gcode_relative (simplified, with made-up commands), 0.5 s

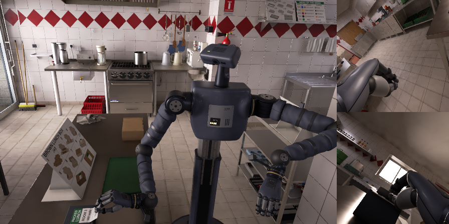R 459 -530 973, 27 -86 -44, 14 -42 90, 0, tips 16 45 121, 20 55 124, 4 55 124, -12 54 121, -27 54 109. L 486 119 1044, 15 -9 -98, -84 51 -18, 0, tips 15 -43 123, 22 -52 126, 4 -51 125, -13 -51 122, -28 -53 110. Base. Camera 1206 -241 1740, -93 -2 -38, -3 100 3

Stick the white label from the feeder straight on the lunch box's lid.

T1 G91 G1 X1.2 Y-11.3 Z29.2
